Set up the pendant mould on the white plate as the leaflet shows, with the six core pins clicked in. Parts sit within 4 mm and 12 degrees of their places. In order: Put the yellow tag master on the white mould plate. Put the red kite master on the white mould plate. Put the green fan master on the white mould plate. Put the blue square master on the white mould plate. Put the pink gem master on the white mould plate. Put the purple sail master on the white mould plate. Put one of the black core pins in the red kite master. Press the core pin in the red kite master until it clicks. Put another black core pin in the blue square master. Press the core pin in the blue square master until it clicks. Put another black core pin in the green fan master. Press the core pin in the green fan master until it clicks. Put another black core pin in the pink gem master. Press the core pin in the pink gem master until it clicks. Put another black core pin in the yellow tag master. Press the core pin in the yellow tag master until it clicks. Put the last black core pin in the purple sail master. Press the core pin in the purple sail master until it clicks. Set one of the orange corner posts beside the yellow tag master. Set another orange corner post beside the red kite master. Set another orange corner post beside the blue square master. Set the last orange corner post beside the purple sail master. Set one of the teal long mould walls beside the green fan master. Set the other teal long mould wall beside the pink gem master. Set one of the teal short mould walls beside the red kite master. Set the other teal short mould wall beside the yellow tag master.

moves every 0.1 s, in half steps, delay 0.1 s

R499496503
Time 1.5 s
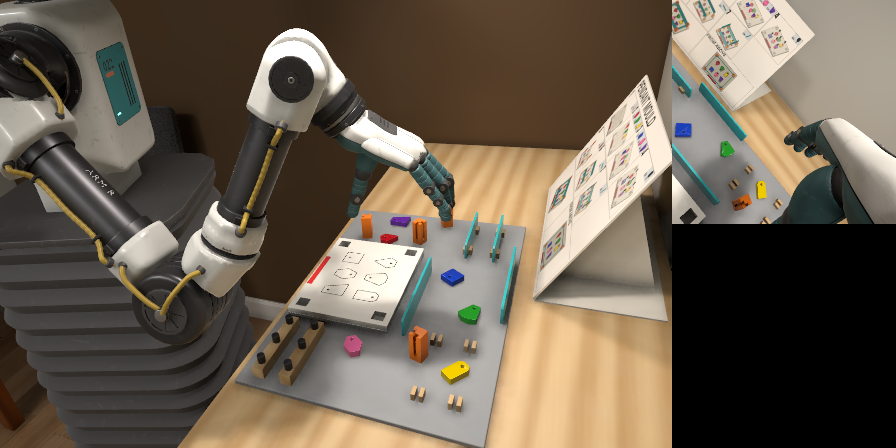C529 R506579398500600500600500493096t515488623i521606624m504606625r487607622l472604602e437592377

R499490503
R499476503e499480496
R497460503e497462497
R497450503e492452496
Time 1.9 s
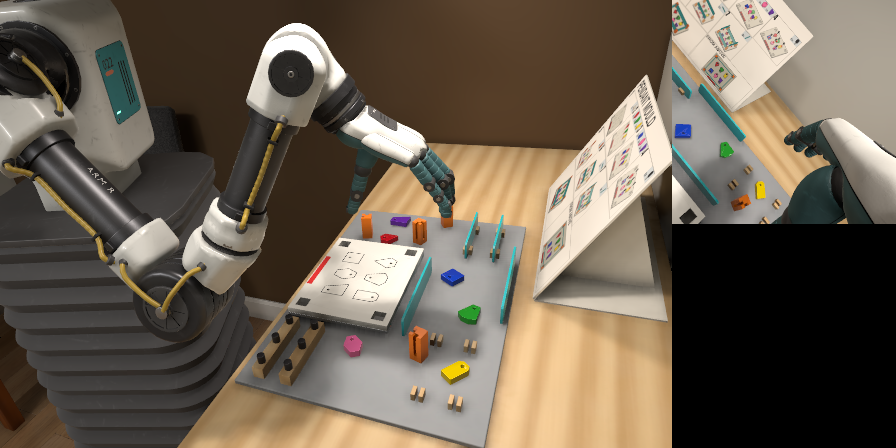C529 R507577398500600500600500493096t515488623i521606624m504606625r487607622l472604602e438591377

R497460503e491458497
R499478503e491476497
hold
R499500503
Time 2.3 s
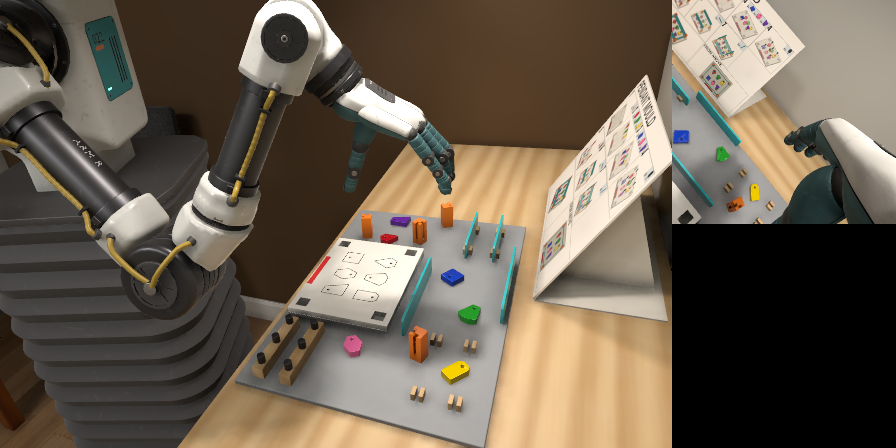C529 R506570398500600500600500493096t515488623i521606624m504606625r487607622l472604602e437582377

hold
hold
hold
hold
Ri499500500m500491500r500498500
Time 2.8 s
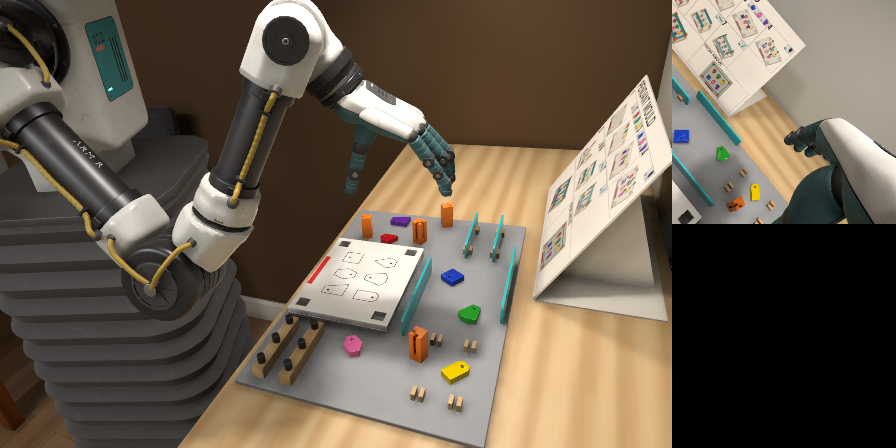C529 R506570398500600500600500493096t515488623i521606624m504606625r487607622l472604602e437582377

Ri497500500m500470494r500475500l501490505
Ri495500500m501447474r501445484l504460505
Ri495500500m502449453r502441459l507438483
Rm502470457r502462446l506448457
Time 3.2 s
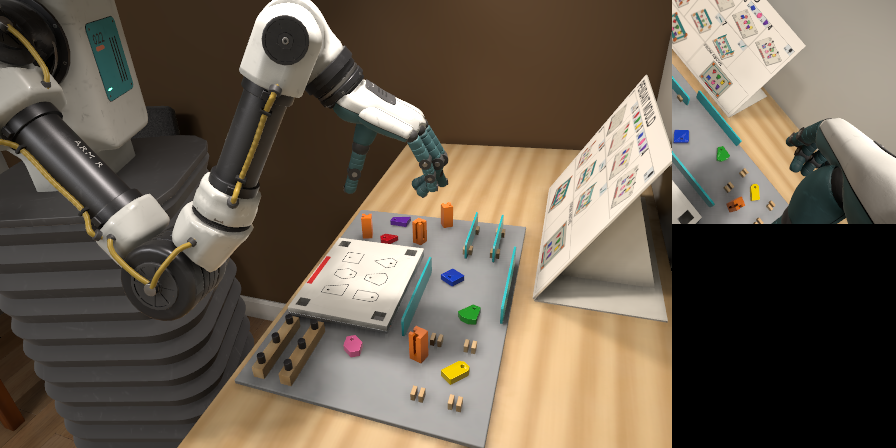C529 R506570398500600500600500493080t515488623i517605624m505562610r488564615l474577610e437582377

Rr501487462l503476456
Rr501499484l500498473
Rm500500498r501500496l500500493
Rl501500498
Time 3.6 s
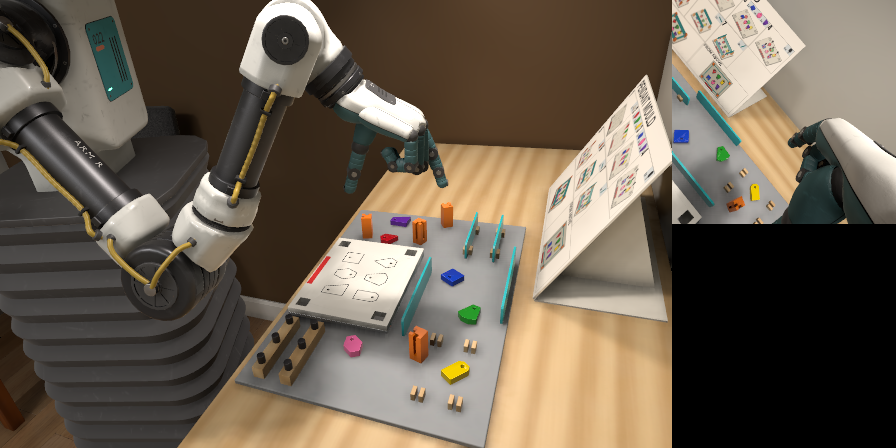C529 R506570398500600500600500493072t515488623i515605624m506543575r490540567l478539562e437582377

Rr500500499l501500498
Rl501500498
Rl500500499
hold
R497498505502500499500
R497498509504498499500
R498500513506498500500
R497500516508498499500
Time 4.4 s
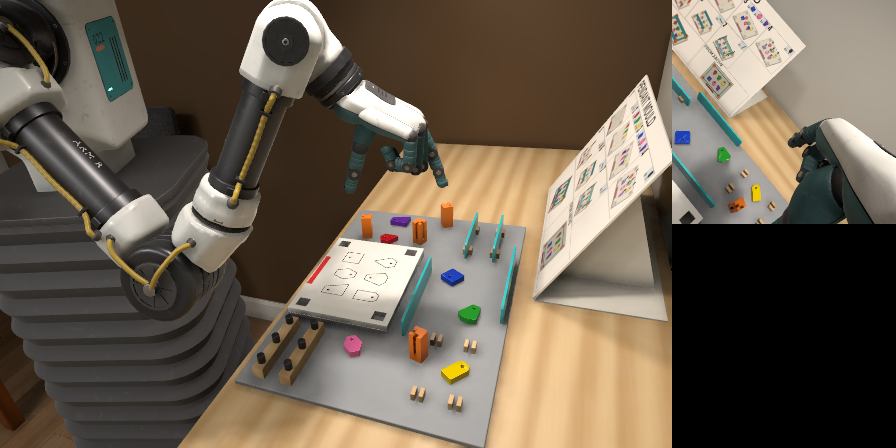C529 R506570398500600502600500493072t515488623i515605624m506544574r490540566l479538560e437583377

R498502518510498499500
R496500520513496500500
R496502525513496500500
R495502529517496501500
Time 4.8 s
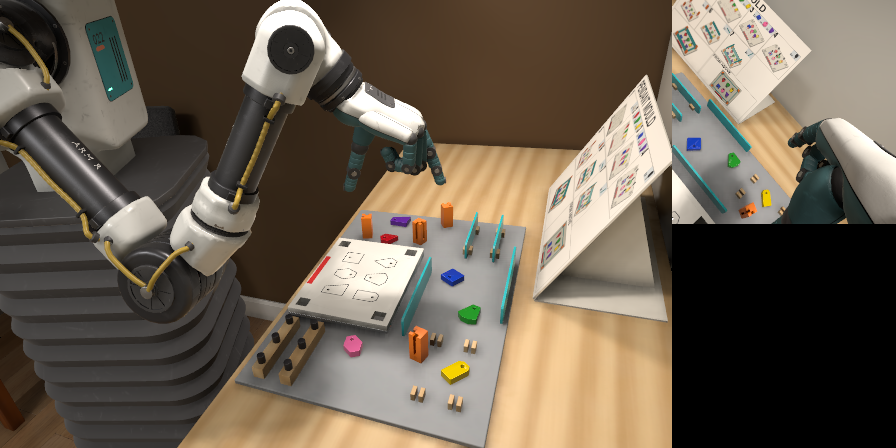C529 R506571402500600508600500495072t515488623i515605624m506544574r490540566l479538560e436583377

R494502532519494500500
R494498534522494501500
R491498535524496502500
R489498537528496503500
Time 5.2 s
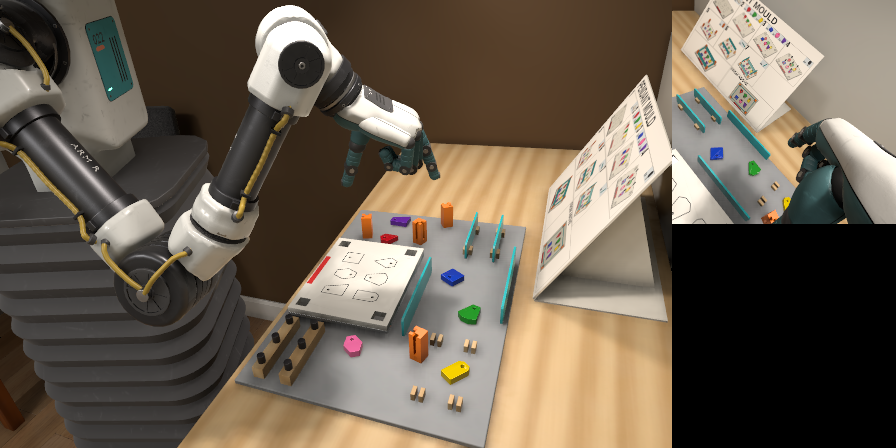C529 R505572408499598520600501498072t515488623i515605624m506544574r490540566l479538560e434584377

R488496540530496502500
R486494541531496504500
R484490541534496506500
R481488542539496508500
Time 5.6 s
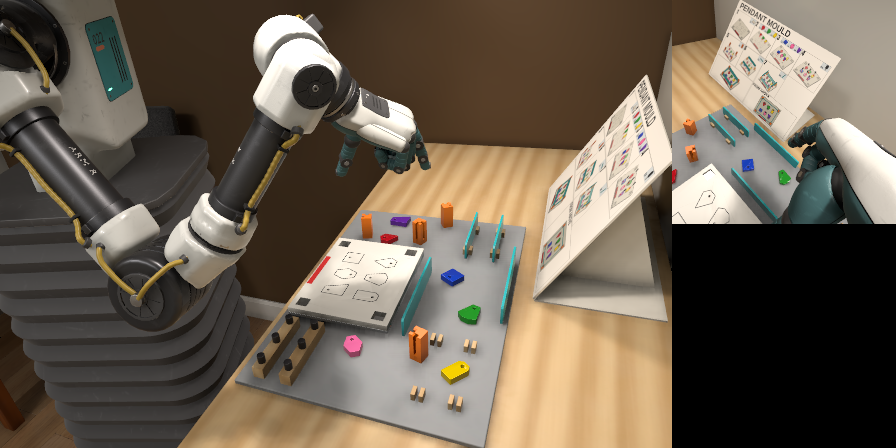C529 R503571416496592539600503502072t515488623i515605624m506544574r490540566l479538560e432585376

R481484542541496509500
R478478541544496513500
R477474539547498516500
R476470535550498517500
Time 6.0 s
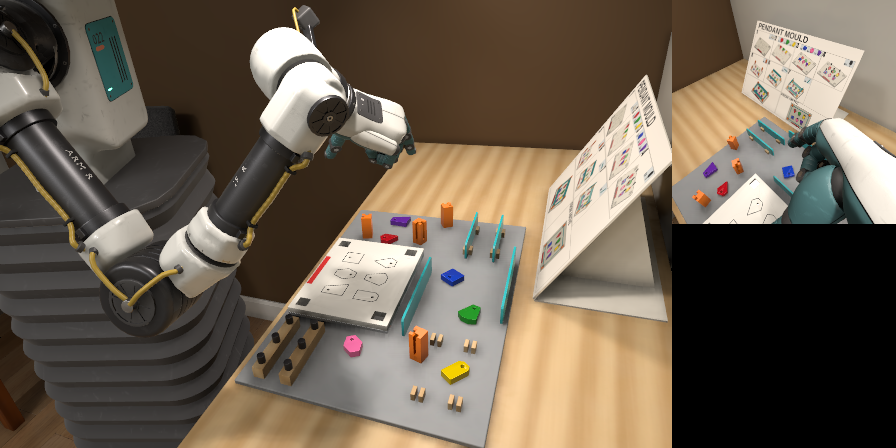C529 R500568424489577563599509506072t515488623i515605624m506544574r490540566l479538560e429587376

R477464531551498519500
R477458525554498522500
R477452520558500527500
R479450511559500531500
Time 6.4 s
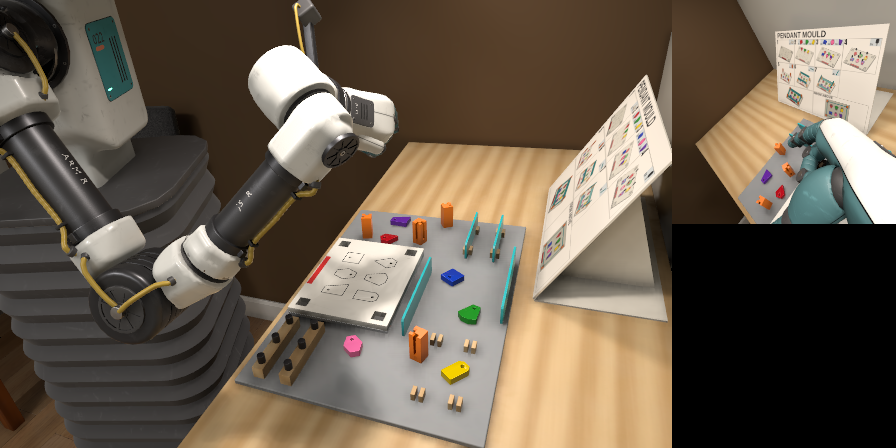C529 R495561431480549585597519512072t515488623i515605624m506544574r490540566l479538560e426589375

R480446503560500533500
R483442493563500536500
R486440484564498540500
R487438475565498543500
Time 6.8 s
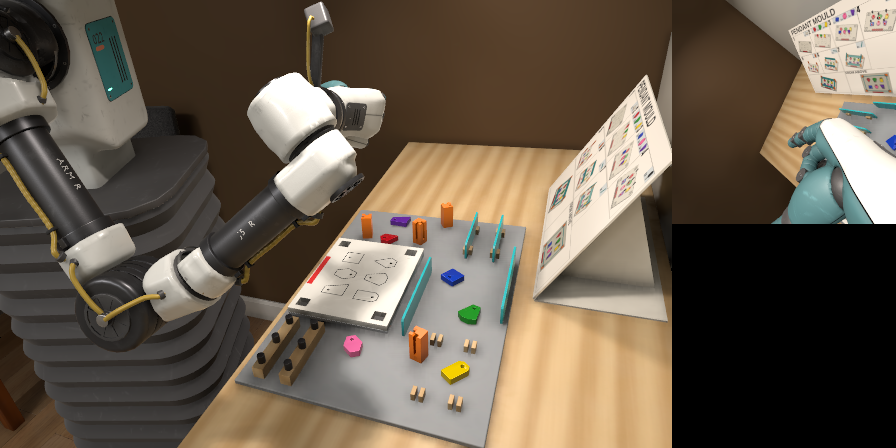C529 R491549432474506596592533523072t515488623i515605624m506544574r490540566l479538560e421591374

R490440463567496547500
R493442454570494550500
R495446442570490552500
R499452433571488554500
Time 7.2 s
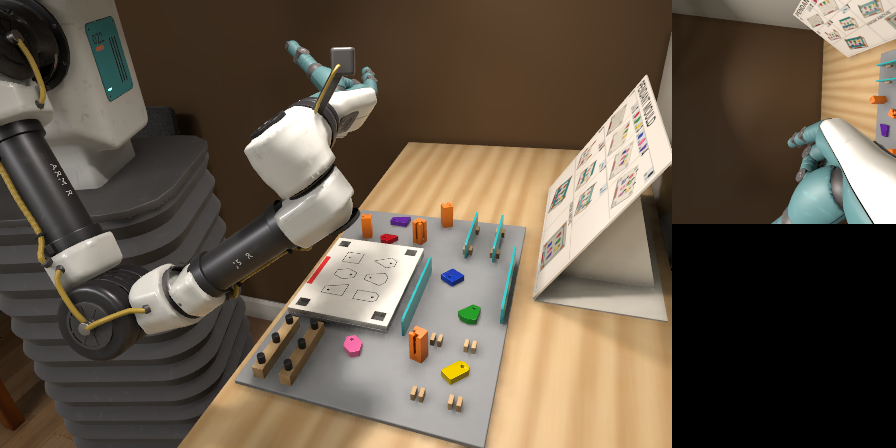C529 R489535424479455587578546543072t515488623i515605624m506544574r490540566l479538560e415593373

R500458426572484558500
R503466421573480560500
R504476417574476562500
R504486412575470561500
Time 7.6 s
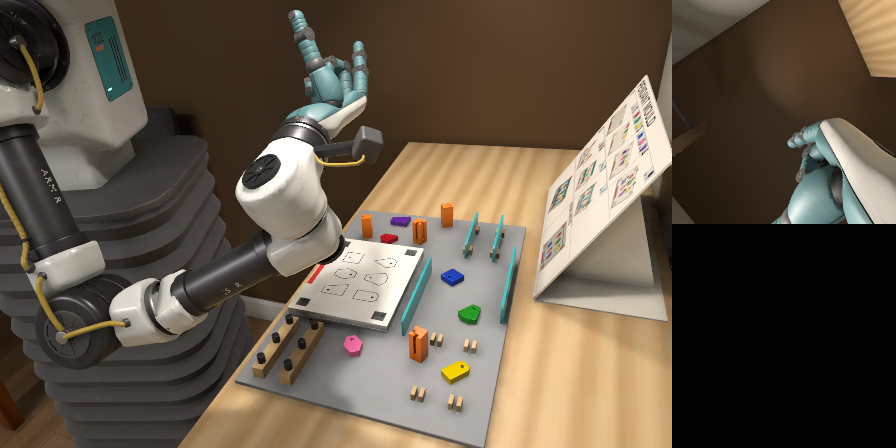C529 R490526408498415553553544572072t515488623i515605624m506544574r490540566l479538560e408595372

R506498411577466560500
R510508412580462562500
R513522413580460562500
R514534417581456559500
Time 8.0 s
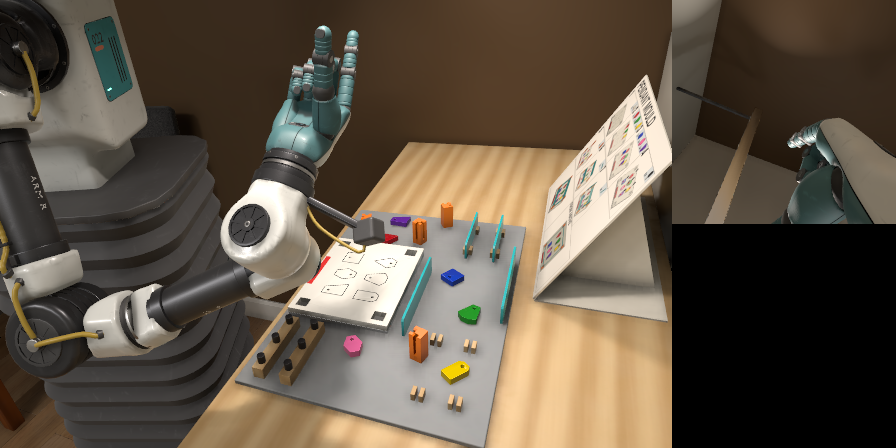C529 R493525388532405508520515597072t515488623i515605624m506544574r490540566l479538560e399596371

R514548423583454559500
R515558432584452556500
R516568440586452554500
R514576449587450553500
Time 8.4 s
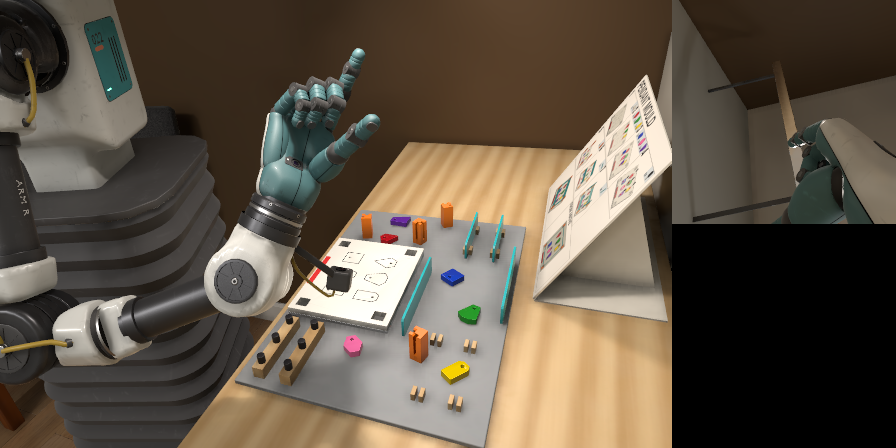C529 R498535371569431478493463593072t515488623i515605624m506544574r490540566l479538560e390596369

R514584459589450552500
R511590471591452550500
R509598484592452549500
R512604498593454551500
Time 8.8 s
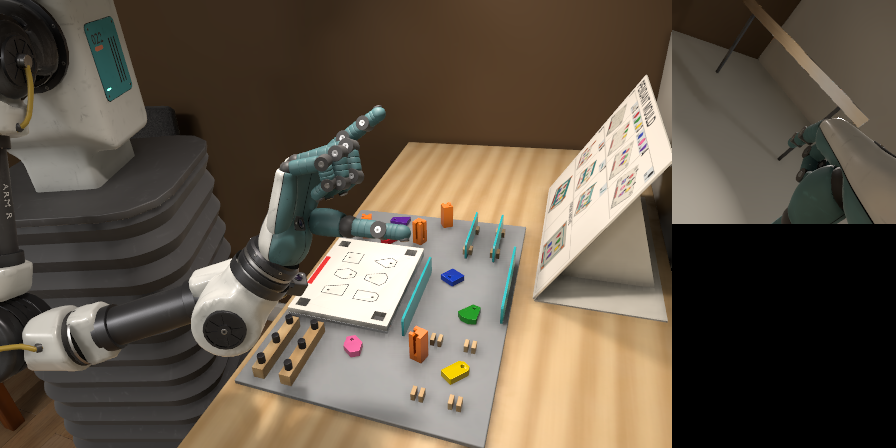C529 R502553362595477478491414551072t515488623i515605624m506544574r490540566l479538560e380595368

R516610518589456557500
R519604538575460559500
R522588552552466554500
R524570557529472549500
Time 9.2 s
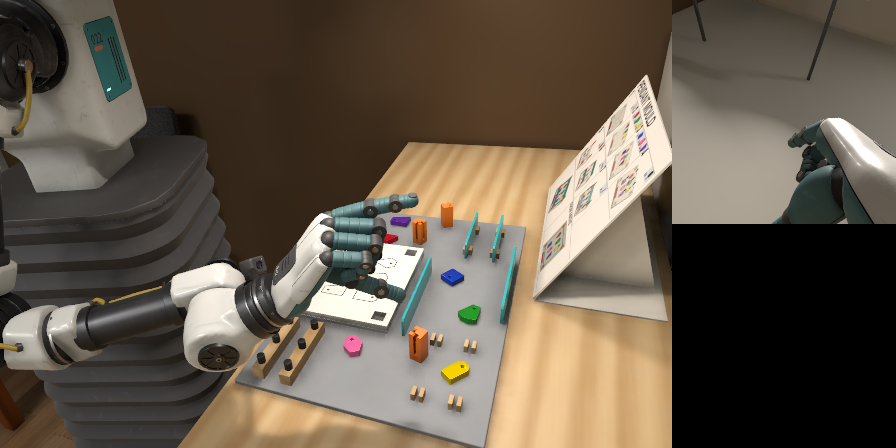C529 R505576365598519507519402495072t515488623i515605624m506544574r490540566l479538560e374595369

R525558557510476543500
R523548556498478539500
R520538552489478535500
R517532549484480533500
